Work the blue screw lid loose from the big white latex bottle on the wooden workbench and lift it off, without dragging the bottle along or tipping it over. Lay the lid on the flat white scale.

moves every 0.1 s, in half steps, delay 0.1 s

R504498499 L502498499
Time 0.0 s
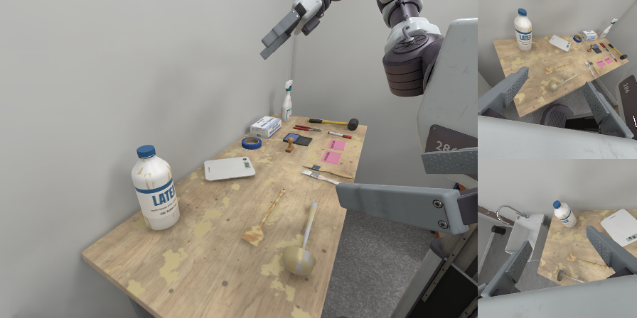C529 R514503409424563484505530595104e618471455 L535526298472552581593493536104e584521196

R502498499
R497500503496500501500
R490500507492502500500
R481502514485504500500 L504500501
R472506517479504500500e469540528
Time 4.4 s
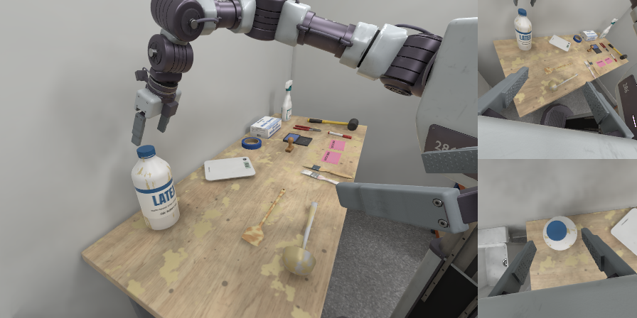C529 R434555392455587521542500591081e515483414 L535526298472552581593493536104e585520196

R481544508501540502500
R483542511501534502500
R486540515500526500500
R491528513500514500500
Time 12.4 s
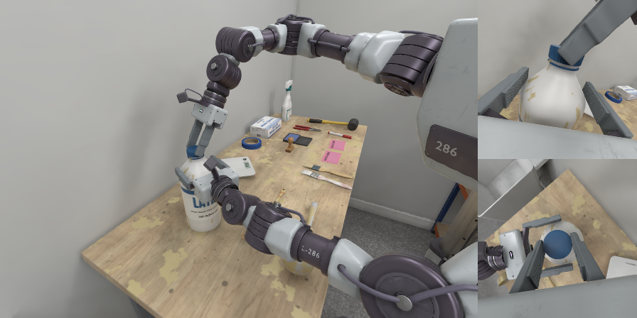C529 R464567390461587468437501578046e539495449 L464577394442497581581500558103e552568293

R510500497502412501500
R508500498502412501500
R510500499502414501500
R508500500501420502500
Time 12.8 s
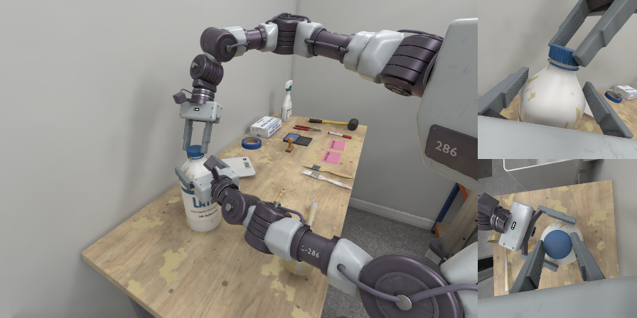C529 R465567389486586452404501529046e535494446 L464577394442497581581500558103e552568293

R508502500501430502500
R506500500501444502500
R504500501501464502500
R503500503501480502500
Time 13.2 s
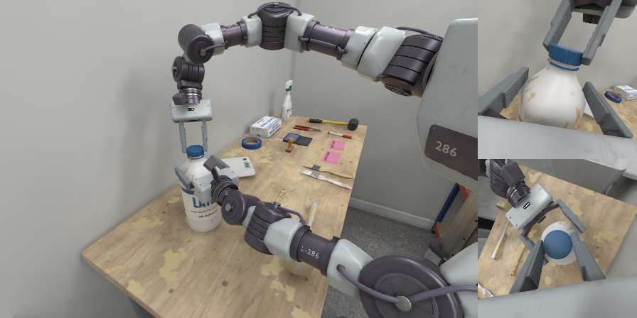C529 R466567389508586451401501484046e524489432 L464577394442497581581500558103e552568293

R503500503
R502510499501498502522 L501524498494498495514
R502510499
hold
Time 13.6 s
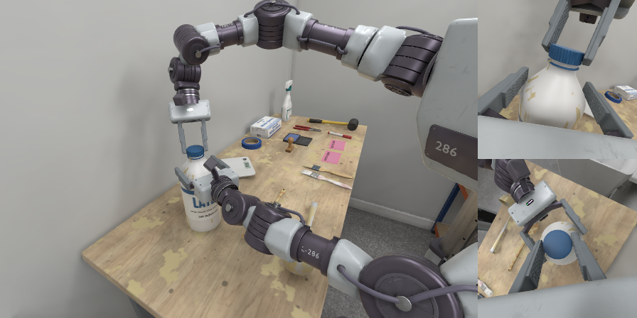C529 R467568389511587451402501479050e522488429 L464577394442497581581500558104e552568293

hold
hold
hold
R500500500500504500500 L501520498
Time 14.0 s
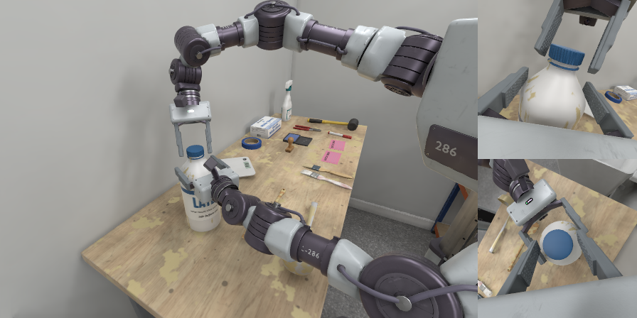C529 R467568389511587451402500479068e522489429 L464577394442497581581500558104e552568293

R500500500500512500500 L501514498
R500500500500526500500 L503504495
R499498498500542500500 L507490489
R498496499500562500500 L516480476
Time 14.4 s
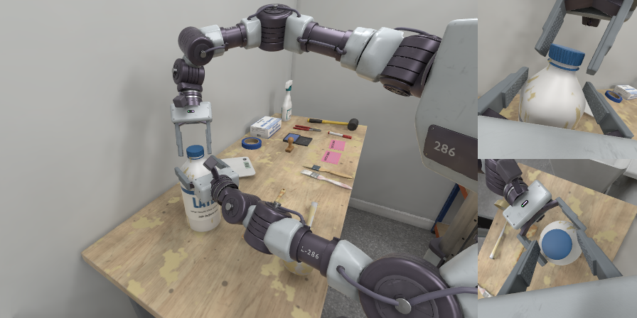C529 R466569389505587451400500491068e524490433 L464577394442499581581500558104e552568293

R499494496500576500500 L532470459
R501490496501586502500 L546468443
R501490496501588502500 L554482430
R498494501498590501500 L556490421
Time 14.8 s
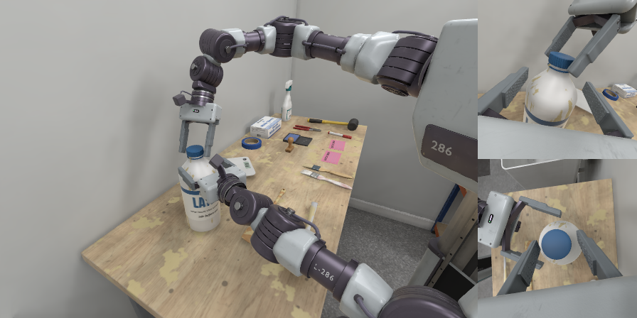C529 R465568389479587456410500543068e535496446 L470573386441500581581500559104e554572282

R495498504498590501500e514502511 L557494418
R493498506498590501500 L556496423
R497496503499590502500 L554494428
R501498504499590502500 L548496438
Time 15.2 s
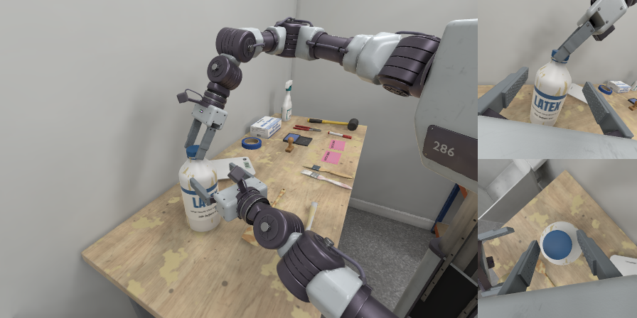C529 R463567390456586476452500588068e539497449 L481571370441501581581500559104e561578264

R502498506501590502500 L539496449
R502498506501590502500e430456419 L529498464
R502498506501590502500e427436396 L518498476
R504500507501588502500e432426376 L511498486
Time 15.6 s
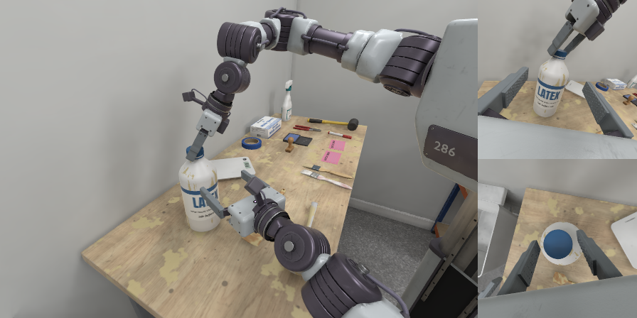C529 R464567391449586506512501599068e529491439 L488571361441500581581500559104e567579253

R507498508503592503500e438426360
R509496508504592501500e447438355
R511496507504592501500e457454356
R510496505502584501500e469474374
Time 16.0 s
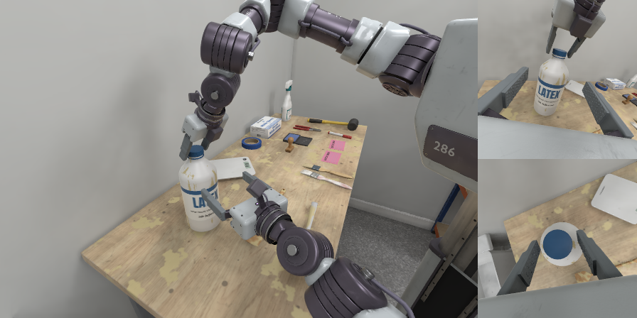C529 R464567393461585537569500573068e517477414 L488571360441500581581500559104e568580251

R509496503502572501500e479486394 L504500499
R507496502500556500500e483500422
R506498500500536500500
R506500500500522500500
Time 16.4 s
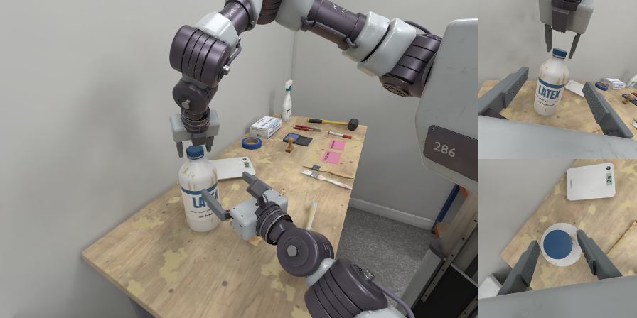C529 R465567394481584551594500534068e513473393 L488571359441500581581500559104e568580251

hold
hold
hold
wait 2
R503496497 L505498496
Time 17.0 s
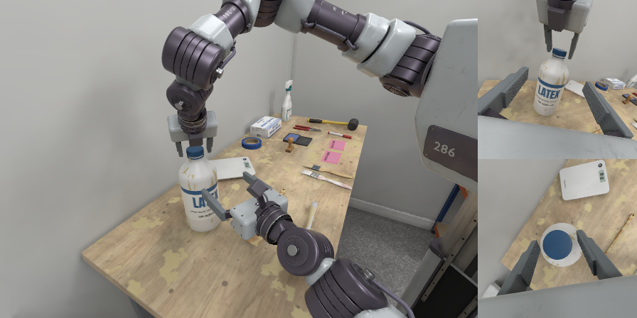C529 R465567394485584552596500528068e512474391 L488571360441500581581500559104e568580251

hold
hold
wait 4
R502496499
hold
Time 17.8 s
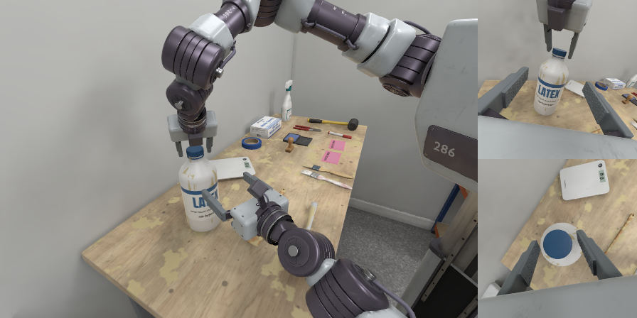C529 R465567394485584552596500528068e512474391 L489571359441500581581500559104e569580251

L504496499
hold
R504498499500500500460
R504498499500500500460
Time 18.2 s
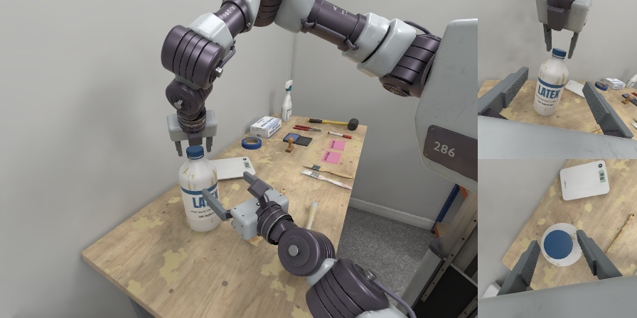C529 R465567394485584552596500528068e512474391 L489570359441500581581500559104e569580251

R504498499500500500460
R504498499500500500460
R504498499500500500460
R504496499500500500490
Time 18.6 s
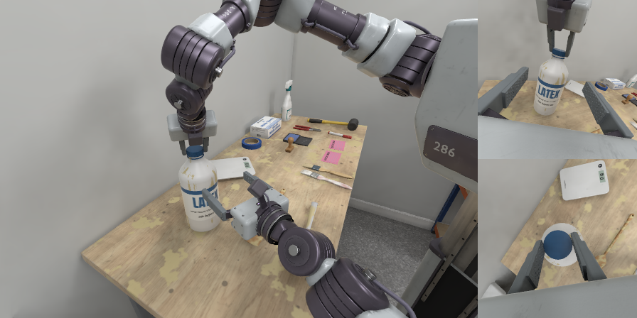C529 R465567394485584552596500528047e512474391 L489570359441500581581500559104e569580251

R503496497500500500490
R503496497500500500490
hold
hold
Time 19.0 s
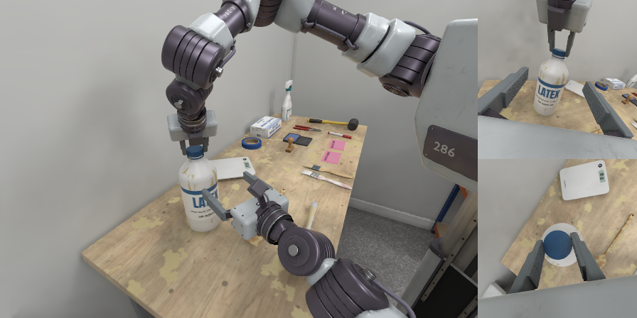C529 R465567394485584552596500528046e512474391 L489570359441500581581500559104e569580251

R503494497
R503488497
R501480498
R501470498e507482488
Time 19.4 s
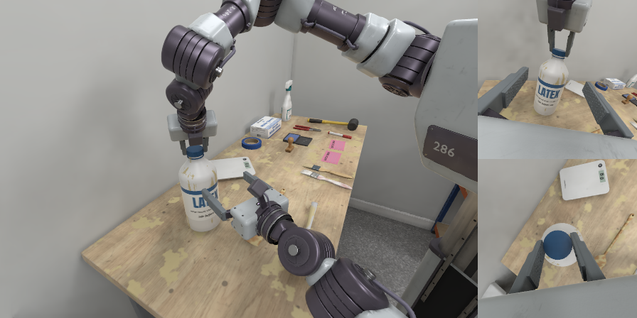C529 R465567394485584552596500528046e512474391 L489571359441500581581500559104e569580251

R495462497502496501500e508478485
R485462498503490503500e504484484
R468462497503484503500
R447472497502480501500
